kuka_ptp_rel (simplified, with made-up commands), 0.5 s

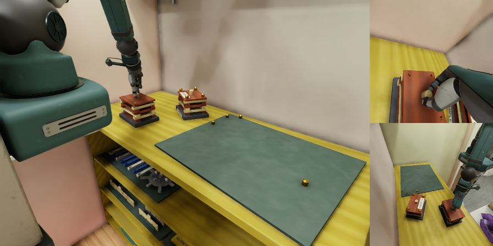R joints -31 44 107 -1 -1, 532 296 126, -10 -7 -99, 84 52 -12, 8, tips 16 30 125, 16 61 126, 6 45 63. Torso joints 756. Base. Camera -106 -461 424, 72 55 -42, 60 -80 -1

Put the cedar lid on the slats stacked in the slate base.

PTP_REL {A1 -0.08, A2 0.67, A3 0.02, A4 -0.63, A5 -0.39}
GRIP(0.0)
